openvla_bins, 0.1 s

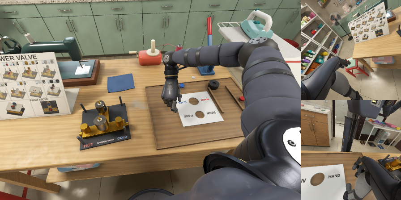R 134 31 665, 36 71 61, -38 71 -60, 29, tips 16 17 107, 16 77 108, 6 44 74, -10 40 66, -21 39 60. L -524 258 150, 0 64 76, 65 58 -49, 96, tips 15 12 123, 21 -106 124, 4 -106 125, -13 -107 122, -28 -104 102. Base. Head -30 50. Camera 594, 0 -64 -77

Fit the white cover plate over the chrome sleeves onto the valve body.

138 128 132 127 122 119 76 128 128 128 128 128 128 128 128 128 128 128 128 128 128 128 128 128 128 128 128 128 255 128 128 128 128 128 128 128 128 128 128 128 128 128 128 128 128 128 128 128 128
